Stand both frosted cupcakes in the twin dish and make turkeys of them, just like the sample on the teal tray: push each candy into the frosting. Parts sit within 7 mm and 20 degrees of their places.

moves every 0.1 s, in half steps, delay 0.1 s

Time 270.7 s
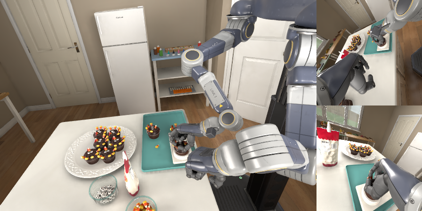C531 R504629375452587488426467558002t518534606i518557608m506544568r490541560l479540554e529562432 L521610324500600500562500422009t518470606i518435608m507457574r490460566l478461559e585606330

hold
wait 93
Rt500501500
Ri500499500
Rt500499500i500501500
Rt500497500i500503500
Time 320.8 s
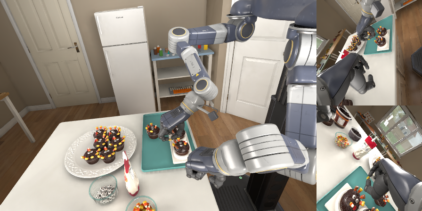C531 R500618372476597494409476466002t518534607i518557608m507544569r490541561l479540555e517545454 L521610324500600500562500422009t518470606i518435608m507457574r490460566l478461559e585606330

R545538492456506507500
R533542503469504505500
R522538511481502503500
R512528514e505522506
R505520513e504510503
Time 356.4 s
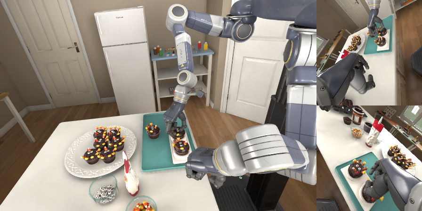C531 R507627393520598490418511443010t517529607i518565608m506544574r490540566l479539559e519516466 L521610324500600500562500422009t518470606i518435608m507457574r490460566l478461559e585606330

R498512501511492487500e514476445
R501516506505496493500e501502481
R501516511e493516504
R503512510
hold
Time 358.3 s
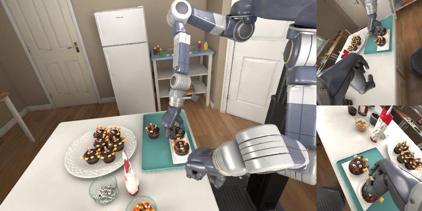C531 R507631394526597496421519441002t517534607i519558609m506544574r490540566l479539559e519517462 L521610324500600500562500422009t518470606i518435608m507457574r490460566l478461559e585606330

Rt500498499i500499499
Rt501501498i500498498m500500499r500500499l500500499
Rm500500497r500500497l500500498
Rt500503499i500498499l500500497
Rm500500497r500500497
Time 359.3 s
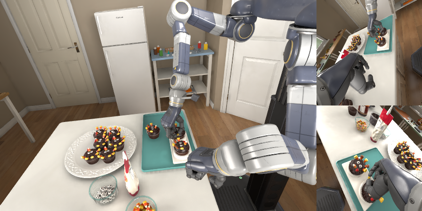C531 R507631394526597496421519441002t517534606i518557608m506544568r490541561l478540555e519517462 L521610324500600500562500422009t518470606i518435608m507457574r490460566l478461559e585606330

R504496503e496508513
R504494500e497508511
R503490496e498504510
R503488496e498504510
R503486496e498504510
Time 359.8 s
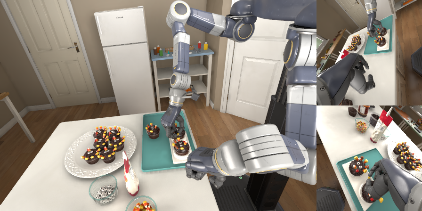C531 R507629393526597496421519441002t517534606i518557608m506544568r490541561l478540555e519518465 L521610324500600500562500422009t518470606i518435608m507457574r490460566l478461559e585606330

R504492498
hold
hold
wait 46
R503494501496506505500e496514513
R505490502492514511500e492530536
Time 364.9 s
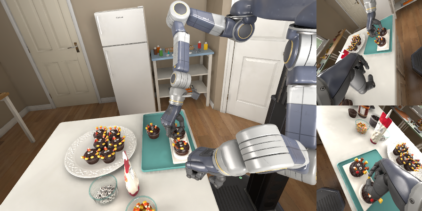C531 R507628392525597496421518442002t517534606i518557608m506544568r490541561l478540555e518519467 L521610324500600500562500422009t518470606i518435608m507457574r490460566l478461559e585606330

R505492506489522517500e488558558
R504494507485528524500e488582563
R503498510483536532500e492594545
R503500510479548542500e496606513 Le501500497
R505500509478550545500e501606484
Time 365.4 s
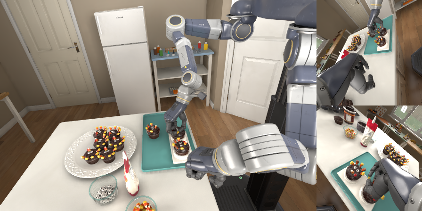C531 R506627393501598480407493464001t517534606i518557608m506544568r490541561l478540555e516541478 L521610324500600500562500422009t518470606i518435608m507457574r490460566l478461559e585606330

R506500508484546542500e505592457
R506506508489538535500t501502499i501497498l500500499e507572449
R506512511493526526500i501496498m500500499r500500499e508550455
R505514513498516514500i501497499e507532474
R505516513501506506500
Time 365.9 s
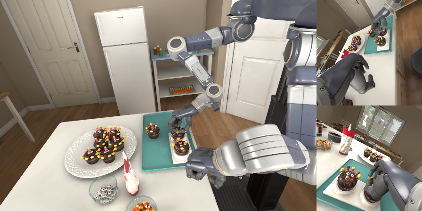C531 R506628395463589474408461500002t518534606i519557608m506544568r490541561l478540555e518558469 L521610324500600500562500422009t518470606i518435608m507457574r490460566l478461559e585606330

R504512512
R501504506
hold
hold
hold
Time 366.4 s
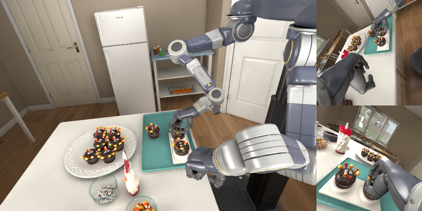C531 R506630396461589475408460501001t518534606i519556608m506544567r490541560l478540555e518559469 L521610324500600500562500422009t518470606i518435608m507457574r490460566l478461559e585606330

hold
hold
hold
hold
hold
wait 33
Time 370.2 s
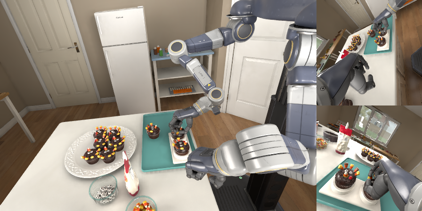C531 R506630396461589475408460501001t518534606i519556608m506544567r490541560l478540555e518559469 L521610324500600500562500422009t518470606i518435608m507457574r490460566l478461559e585606330

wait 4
R503498501504502498500
R502500499512504496500
R502500499517504493500
R501500497519504493500
R499498498520506492500
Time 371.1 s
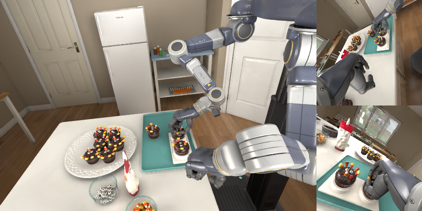C531 R506630396465593486407464499001t518534606i519556608m506544567r490541560l478540555e518558465 L521610324500600500562500422009t518470606i518435608m507457574r490460566l478461559e585606330

R500500500519506490500e500488473
R500500500519506490500
R499500498518506491500
R502500499514506493500
R502500499511504494500
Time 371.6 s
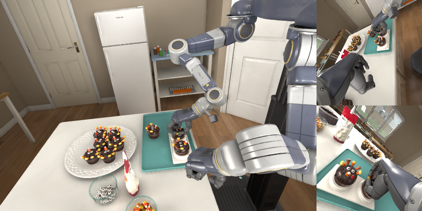C531 R506630396472596505404472499001t518534606i519556608m506544567r490541560l478540555e518556459 L521610324500600500562500422009t518470606i518435608m507457574r490460566l478461559e585606330

hold
hold
hold
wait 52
Rt500501500i500498499
Rt500501500i500499500
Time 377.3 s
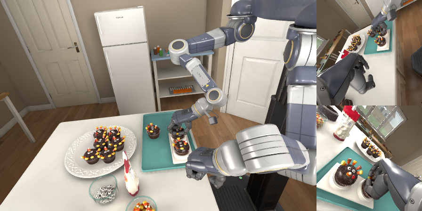C531 R506630396474596507404474499001t518534606i519556608m506544567r490541560l478540555e518556458 L521610324500600500562500422009t518470606i518435608m507457574r490460566l478461559e585606330

Rt500499500i500501500
Rt500497501i500503500
Rt500495500i500504499
Rt500495500i499507500m500500501r500500501l500500501
Rt500498500m500500504r500500502l500499502
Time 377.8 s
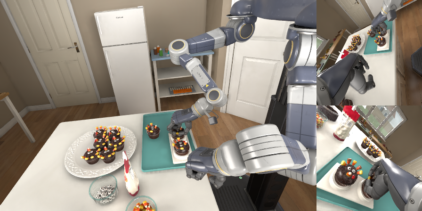C531 R506630396474596507404474499006t518530607i519560608m506544567r490541560l478540555e518556458 L521610324500600500562500422009t518470606i518435608m507457574r490460566l478461559e585606330

Rm500500505r500500503l501499504
Rm500500505r500500503l501499503
hold
R504494503m500500502r500500502l500500502
R509480500500498500500
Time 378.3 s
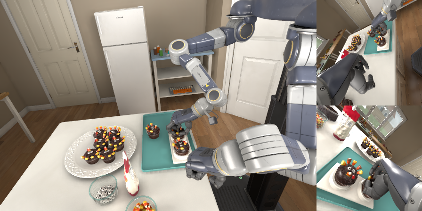C531 R506630396474596507404474499010t518529607i518565608m506544573r490541564l479539558e518556459 L521610324500600500562500422009t518470606i518435608m507457574r490460566l478461559e585606330

R512468496503492496500
R511466490504478487500r500499501e490462523
R506470481506460477500e488450538
R503476476509448470500e491450543
R500482470515442468500e494458537
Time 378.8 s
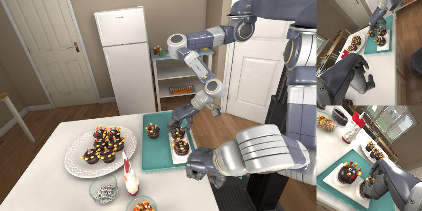C531 R508623392484599506404486477010t518529607i518565608m506544574r490540566l479539560e516547465 L521610324500600500562500422009t518470606i518435608m507457574r490460566l478461559e585606330

R501488468519438467500e498462517
R502494465523438470500e498466496
R503496462525438474500
R505498461528438476500
R505500461531438482500
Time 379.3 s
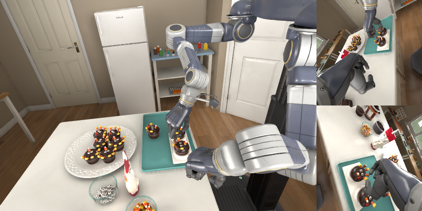C531 R509621383504597525432521430010t518529607i518565608m506544574r490540566l479539560e516540462 L521610324500600500562500422009t518470606i518435608m507457574r490460566l478461559e585606330

R507504462533438485500
R509508466537438489500
R510510468537438494500e526510407
R509512470538438500500e535508403
R506514477536440504500
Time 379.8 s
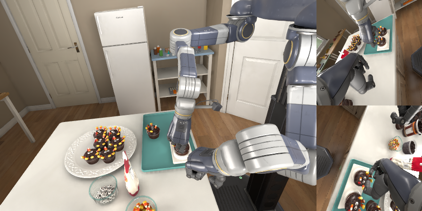C531 R510623374491583555481553417010t518529607i518565608m506544574r490540566l479539560e522543439 L521610324500600500562500422009t518470606i518435608m507457574r490460566l478461559e585606330

R504518482531446507500
R501522493525458509500
R495524507515472508500
R493524517507484505500
R491518518
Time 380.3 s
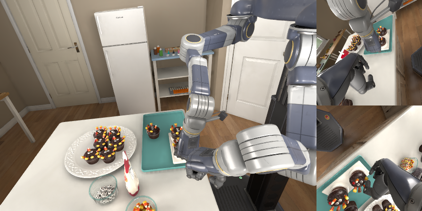C531 R509628372463567564508571430010t518529607i518565608m506544574r490540566l479539560e528547429 L521610324500600500562500422009t518470606i518435608m507457574r490460566l478461559e585606330

R494512514
R497504508500500500500
R502500504
hold
hold
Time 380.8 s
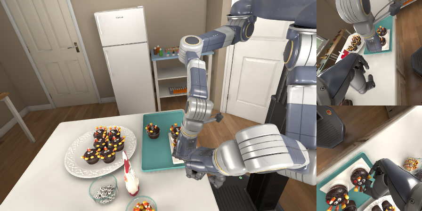C531 R507630374461566564508572431010t518529607i518565608m506544574r490540566l479539560e527548430 L521610324500600500562500422009t518470606i518435608m507457574r490460566l478461559e585606330

hold
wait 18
Rt500505500i500494500
hold
hold
R503500501i501494500
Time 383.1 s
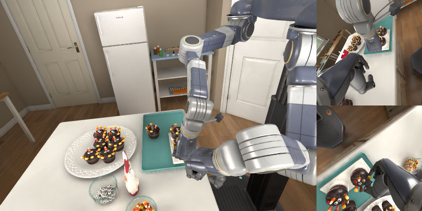C531 R507630374461566564508572431003t518534607i518559608m506544574r490540566l479539560e527548430 L521610324500600500562500422009t518470606i518435608m507457574r490460566l478461559e585606330

Rt500501500i501494500
Rt500502500
Rt500503499i501495499
Rt500500498i500498498l500500499
Rt500500498i500498498m500500497r500501498l500500498
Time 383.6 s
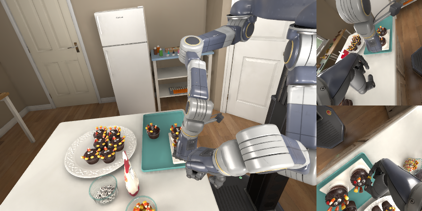C531 R507630374461566564508572431000t518535607i519554609m506544574r490540566l479539560e527548429 L521610324500600500562500422009t518470606i518435608m507457574r490460566l478461559e585606330

Rt500502499i500497498r500500497l501500497
Rm500500497
Rm500500497r500500497l501501498
Rm500500497l500501498
hold
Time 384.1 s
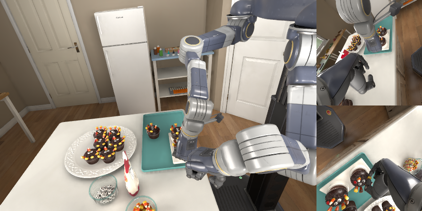C531 R507630374461566564508572431000t517535607i519553608m507544569r491540562l479540556e527548429 L521610324500600500562500422009t518470606i518435608m507457574r490460566l478461559e585606330

Rr499501499
hold
R503496501
R504492498
R507488496
R507488496
R505490497
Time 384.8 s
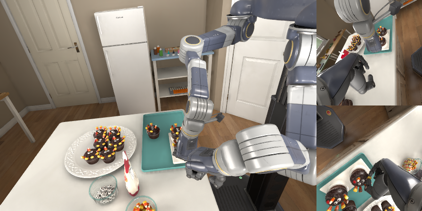C531 R508629373461566564508572431000t517535607i519553608m507544568r490541561l479540555e528547429 L521610324500600500562500422009t518470606i518435608m507457574r490460566l478461559e585606330

hold
R503496501
hold
hold
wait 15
Rt501503498i500498499
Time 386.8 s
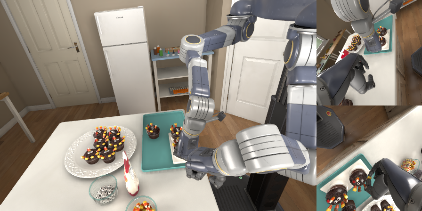C531 R508628372461566564508572431000t517535607i519553608m507544568r490541561l479540555e528547428 L521610324500600500562500422009t518470606i518435608m507457574r490460566l478461559e585606330

hold
hold
hold
hold
hold
hold
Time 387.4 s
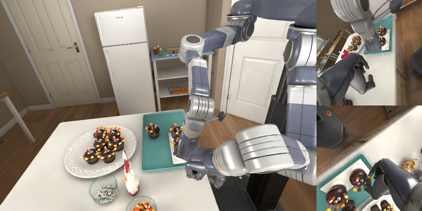C531 R508628372461566564508572431000t518535606i519553608m507544568r490541561l479540555e528547428 L521610324500600500562500422009t518470606i518435608m507457574r490460566l478461559e585606330

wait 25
R502494499495508496500e500496500
R503490496493518490500i500497499m500500499r500500499l500500499
R497492499485532485500
R495498503478544480500
R489502506474552480500t500502499
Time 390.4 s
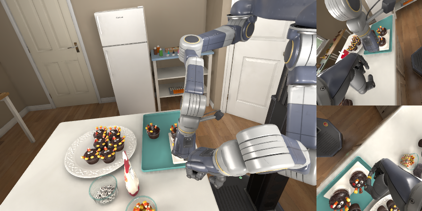C531 R508627371483576563499564423000t518535606i519553608m507544568r490541560l478540554e526548432 L521610324500600500562500422009t518470606i518435608m507457574r490460566l478461559e585606330

R490504507472552481500e477510546
R496506509476544485500
R499508512482532491500
R504514512489516497500
R505514513
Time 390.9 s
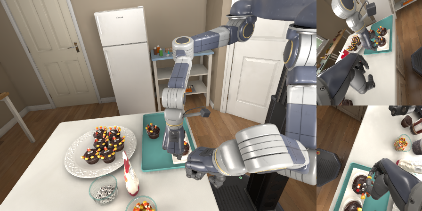C531 R508630373513587548478550416000t518535606i519553608m507544568r490541560l478540554e521551444 L521610324500600500562500422009t518470606i518435608m507457574r490460566l478461559e585606330

R505508509
hold
hold
hold
hold
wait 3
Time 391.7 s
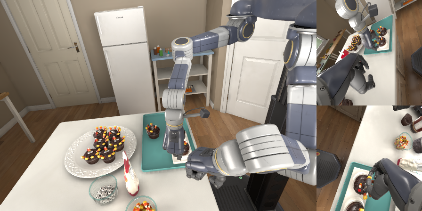C531 R508631373512587548478549416000t518535606i519553608m507544568r490541560l478540554e521551444 L521610324500600500562500422009t518470606i518435608m507457574r490460566l478461559e585606330

hold
hold
hold
Rt500502500i501497498
hold
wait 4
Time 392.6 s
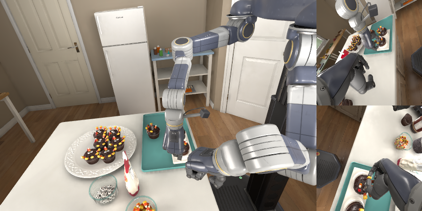C531 R508631373512587548478549416000t518535606i519553608m507544568r490541560l478540554e521551444 L521610324500600500562500422009t518470606i518435608m507457574r490460566l478461559e585606330

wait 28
R502500504
Rt501504498i500496498m500500499r500501499
R502502504m500500498r500501498l500501499
R502502504t502505498l500501498
Rm500501498r500501498
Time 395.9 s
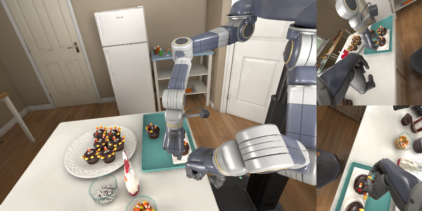C531 R508632373512587548478549416000t518535606i519553608m507544566r490542559l478541554e521551445 L521610324500600500562500422009t518470606i518435608m507457574r490460566l478461559e585606330

Rt501504499
hold
hold
hold
hold
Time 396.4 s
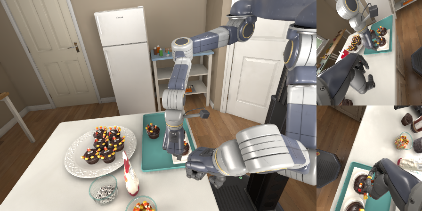C531 R508632374512587548478549416000t518535606i519553608m507545565r490542558l478541552e521551445 L521610324500600500562500422009t518470606i518435608m507457574r490460566l478461559e585606330

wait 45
Rt500503499
Rt500501500i500499500
Rt500499500i500501500
Rt500498500i500502500
Rt501496501i500503499
Rt500495501i499504500
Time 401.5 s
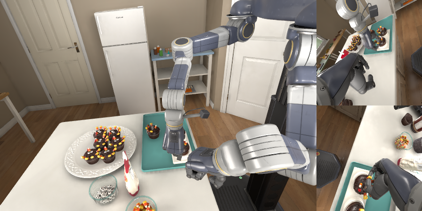C531 R508632374512587548478549416001t518533606i519554608m507545565r490542558l478541552e521551445 L521610324500600500562500422009t518470606i518435608m507457574r490460566l478461559e585606330

Rt500494501i499509500m500499504r500498503l501499502
R503496501t499498499i499508500m500499507r500498504l501498503
Rt499501499m500499507r500499503l501498503
Rm499500505r500500502l501498503
Rm499500503r500500502l500500502
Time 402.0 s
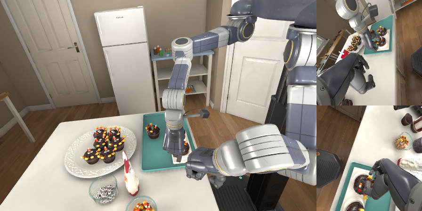C531 R508632373512587548478550416010t518529606i518564608m507544572r490541561l479539555e521551444 L521610324500600500562500422009t518470606i518435608m507457574r490460566l478461559e585606330

Rl500500502
R502498504r500500502l500500502
R501492497r500500502
R501484493r500500502l500500502
R502488495r500500502
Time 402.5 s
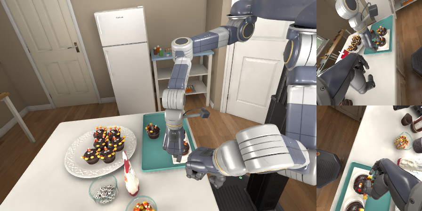C531 R508631373512587548478549416009t517530606i518564608m506543574r490541564l479538558e521551444 L521610324500600500562500422009t518470606i518435608m507457574r490460566l478461559e585606330

hold
hold
hold
R501482497t499495501i499505500
R500466496498504501500t498487501i498513500
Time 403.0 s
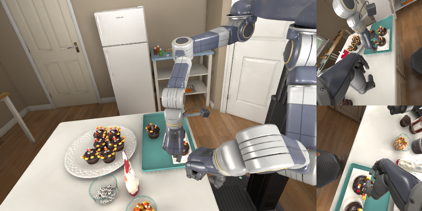C531 R508629372512587548478550416009t517530606i518564608m506543574r490541566l478539560e521550443 L521610324500600500562500422009t518470606i518435608m507457574r490460566l478461559e585606330

R500448509496510502500t497483508i497520511e490468519
R500438530493516504500t498482514i498521517e480456549
R502440560488522504500t500485516e476458587
R507450582487528505500t501490510e479464610
R509468595487530505500e489472616
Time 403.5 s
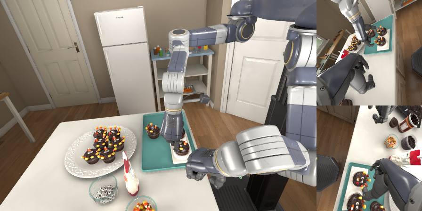C531 R507615379516590540465543417046t515506622i515590624m506544574r490541566l478539560e516540461 L521609324500600500562500422009t518470606i518435608m507457574r490460566l478461559e585605331

R513492595488528504500t500498501e499480611
R514512578491522505500t501499500
R516528557495514503500t499499500
R514528536
R509522522
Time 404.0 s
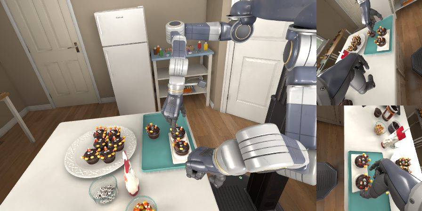C531 R510617399519594528447534423049t516503624i515590625m506544574r490541566l478539560e517539482 L521610324500600500562500422009t518470606i518435608m507457574r490460566l478461559e585606330

R506512511
hold
hold
R503498501
hold
hold
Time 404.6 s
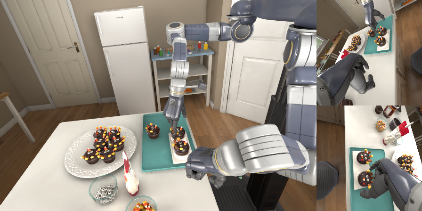C531 R511619401519594528447534423049t515503624i515590625m506544574r490541566l478539560e517540483 L521610324500600500562500422009t518470606i518435608m507457574r490460566l478461559e585606330

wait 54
R502502504
R502504504
R503506505
R503504505
R503504505
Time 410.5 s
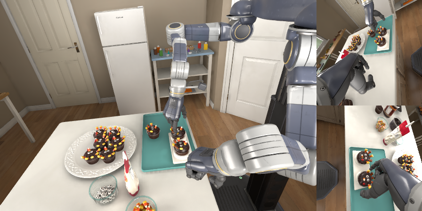C531 R511620401519594528447534423049t515503624i515590625m506544574r490541566l478539560e517540483 L521610324500600500562500422009t518470606i518435608m507457574r490460566l478461559e585606330

R503502505
R505502504
R504502503
hold
hold
